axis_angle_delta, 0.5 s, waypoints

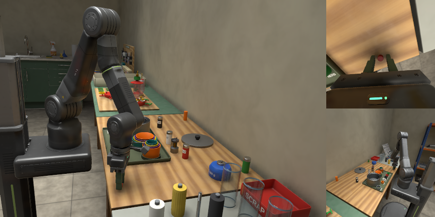R 262 -350 16, 0 0 -100, -35 -94 0, 33. Base. Camera 142 -1135 533, 31 91 -28, 95 -30 6

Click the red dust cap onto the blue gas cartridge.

position: 1.2 0.0 1.9; rotation: -0.20 0.12 -0.97 0.3; gripper: 0.0
base: 0.0 0.0 0.0
